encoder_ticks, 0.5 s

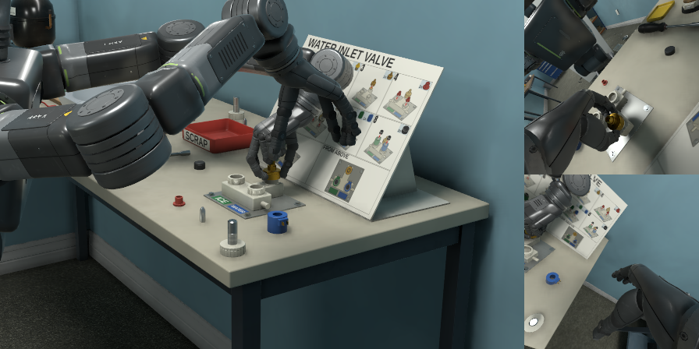R joints 118 53 -84 102 -91 76 -151, 532 -206 201, 0 0 -100, 92 38 0, 96, tips 15 -12 123, 21 106 124, 4 106 125, -13 107 122, -28 104 102. L joints 107 8 -107 44 131 -114 -138, 533 104 53, 0 -1 -100, 100 7 0, 23, tips 12 -28 123, 25 -68 126, 7 -65 125, -11 -43 56, -22 -42 51. Torso joints 197. Camera 261 -1452 564, 15 94 -31, 99 -16 1
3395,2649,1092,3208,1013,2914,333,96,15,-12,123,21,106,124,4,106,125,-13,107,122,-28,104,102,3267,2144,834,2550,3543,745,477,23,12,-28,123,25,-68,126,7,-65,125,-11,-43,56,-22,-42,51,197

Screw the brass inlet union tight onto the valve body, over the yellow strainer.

3395,2646,1092,3207,1012,2915,335,96,15,-12,123,21,106,124,4,106,125,-13,107,122,-28,104,102,3313,2104,702,2544,3597,744,333,6,16,-54,115,22,-48,119,6,-52,120,-11,-43,56,-21,-41,51,197
